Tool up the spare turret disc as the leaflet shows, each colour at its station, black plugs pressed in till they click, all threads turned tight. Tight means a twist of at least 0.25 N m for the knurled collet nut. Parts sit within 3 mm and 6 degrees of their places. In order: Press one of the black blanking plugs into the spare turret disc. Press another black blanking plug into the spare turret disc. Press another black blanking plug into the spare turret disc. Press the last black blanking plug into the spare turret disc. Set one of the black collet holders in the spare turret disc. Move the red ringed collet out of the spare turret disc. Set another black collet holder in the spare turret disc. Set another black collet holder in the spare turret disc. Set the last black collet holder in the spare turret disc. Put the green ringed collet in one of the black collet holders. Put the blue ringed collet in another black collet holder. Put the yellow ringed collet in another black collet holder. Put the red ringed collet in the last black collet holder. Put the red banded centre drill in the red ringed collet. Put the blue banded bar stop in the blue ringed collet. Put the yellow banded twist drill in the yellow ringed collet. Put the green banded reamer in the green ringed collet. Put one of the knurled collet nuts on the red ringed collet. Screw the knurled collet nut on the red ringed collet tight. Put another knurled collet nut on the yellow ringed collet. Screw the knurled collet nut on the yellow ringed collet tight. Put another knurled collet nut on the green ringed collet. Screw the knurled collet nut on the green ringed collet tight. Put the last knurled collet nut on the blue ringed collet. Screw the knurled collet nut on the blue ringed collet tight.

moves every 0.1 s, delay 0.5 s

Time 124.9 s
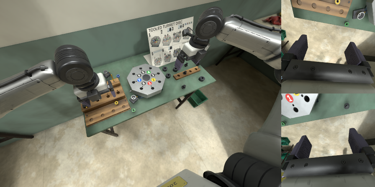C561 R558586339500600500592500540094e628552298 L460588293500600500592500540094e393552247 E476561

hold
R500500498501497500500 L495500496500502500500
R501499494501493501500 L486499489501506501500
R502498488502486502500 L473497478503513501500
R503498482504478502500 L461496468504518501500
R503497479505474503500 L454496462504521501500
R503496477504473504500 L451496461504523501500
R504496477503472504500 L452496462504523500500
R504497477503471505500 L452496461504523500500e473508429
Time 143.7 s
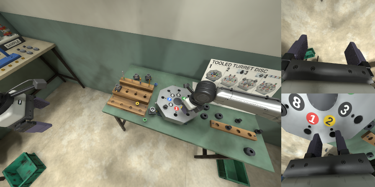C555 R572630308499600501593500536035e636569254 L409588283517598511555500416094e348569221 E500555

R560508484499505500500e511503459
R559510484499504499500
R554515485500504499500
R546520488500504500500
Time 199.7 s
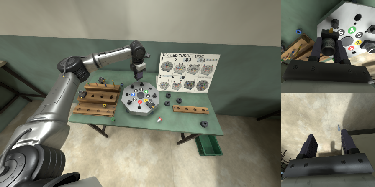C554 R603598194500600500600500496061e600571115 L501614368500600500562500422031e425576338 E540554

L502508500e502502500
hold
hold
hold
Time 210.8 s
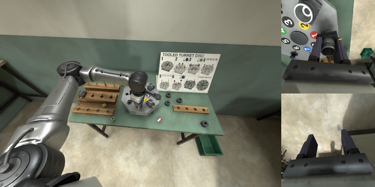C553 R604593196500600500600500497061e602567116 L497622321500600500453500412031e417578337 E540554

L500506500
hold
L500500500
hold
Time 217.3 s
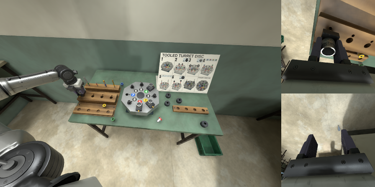C554 R603598194500600500600500496061e600571115 L390636352500600500600500503031e349568285 E540554

L559493497500531499500
L560496497500532500500
L560497498500531500500
L560497498500531499500
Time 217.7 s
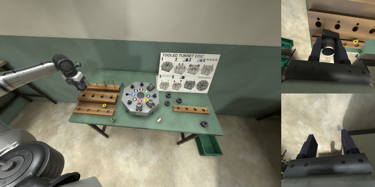C554 R603598194500600500600500496061e600571115 L405622351499600500596501474031e352568290 E540554

L559497497500531500500
L559497496500531500500
L560498496500531500500e542508535
L557500497500530499500
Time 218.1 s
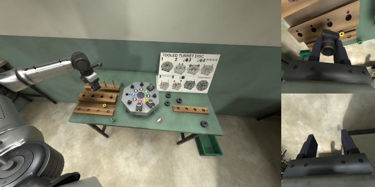C554 R603598194500600500600500496061e600571115 L431620350499600500574500432031e362572306 E540554

L551502498500527499500
L537506498500520500500
L522507499500511500500
L508505500500505500500
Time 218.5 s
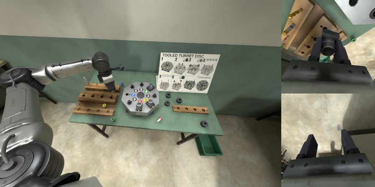C554 R603598194500600500600500496061e600571115 L457619348500600500534500406031e380577321 E540554

hold
hold
hold
hold
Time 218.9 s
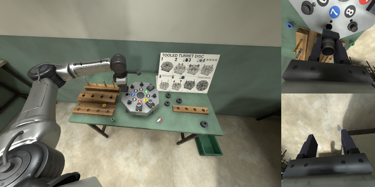C554 R603598194500600500600500496061e600571115 L474622347500600500504500400031e394580329 E540554

hold
L500500501
L500503501500500501500
L500505500
L500506500
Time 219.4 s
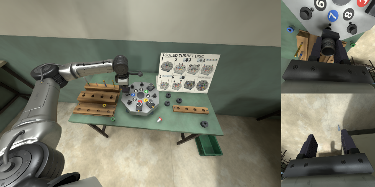C554 R603598194500600500600500496061e600571115 L474623347500600500503500400031e394580330 E540554

L500508500
L500509501
L500510500
L500509500
L500509500
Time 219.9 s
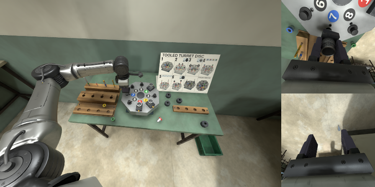C554 R603598194500600500600500496061e600571115 L474625347499600500503500400031e395581330 E540554

L500509500
L500508500
L500505500
L500502500
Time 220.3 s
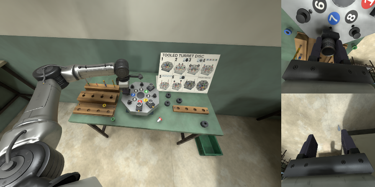C554 R603598194500600500600500496061e600571115 L474629347499600500503500400031e395582330 E540554

hold
hold
L500500500500500500510
L500500500500500500509
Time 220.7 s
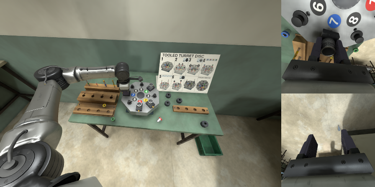C554 R603598194500600500600500496061e600571115 L474633347499600500503500400031e395583329 E540554

hold
hold
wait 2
L500496500
L500489500
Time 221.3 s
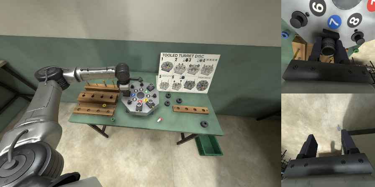C554 R603598194500600500600500496061e600571115 L474634347499600500503500400031e395584330 E540554

L499480500
L499470500
L500471500500500499520
L501481501e498492500
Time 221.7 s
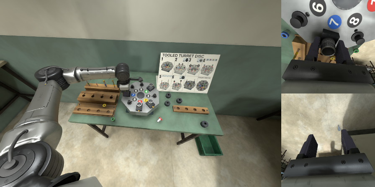C554 R603598194500600500600500496061e600571115 L474633347499600500503500400040e395583329 E540554

L500491500e499495500
Le499497500
hold
hold
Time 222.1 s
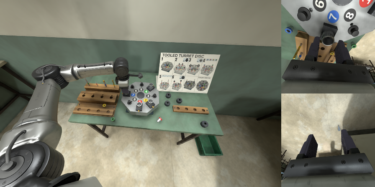C554 R603598194500600500600500496061e600571115 L474622347500600500503500400040e394580330 E540554

hold
hold
hold
R500498500 L500498500
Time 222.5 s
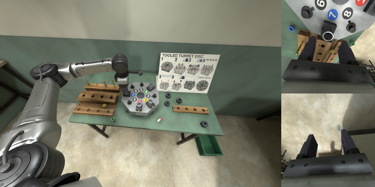C554 R603598194500600500600500496061e600571115 L474620347500600500503500400060e394579330 E540554

R500494500e500494500 L500493500e500494500
R500487500e500486500 L500487500e500486500
R500480500e500480500 L500481500e500480500
R500476500e500479500 L500476500e500478500
R500474500e501479501 L500474500e500478500
R500477500e500480501 L500477500e500480500
